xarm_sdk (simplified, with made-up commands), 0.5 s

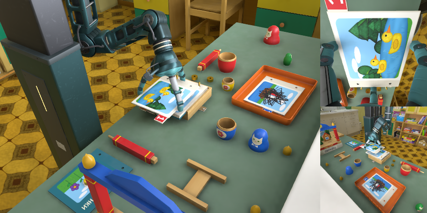R 117 -271 83, 0 0 -100, 49 87 0, 148, tips 0 -92 147, 82 47 146, -80 46 147. Base. Camera -512 -761 670, 60 50 -63, 60 -80 -7
arm.set_servo_cartesian([117.4, -271.2, 82.5, 179.9, 0.0, 150.7])
arm.set_gripper_position(850)
arm.move_thumb(0.0, -92.3, 147.0)
arm.move_index(81.9, 47.3, 145.5)
arm.move_middle(-80.2, 46.3, 146.6)
base.move(0.0, 0.0, 0.0)

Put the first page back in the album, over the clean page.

arm.set_servo_cartesian([124.0, -271.8, 81.8, 180.1, -0.1, 150.7])
arm.move_thumb(1.0, -81.6, 151.0)
arm.move_index(70.9, 35.3, 151.5)
arm.move_middle(-74.2, 41.3, 149.7)
base.move(0.2, 0.0, 0.0)
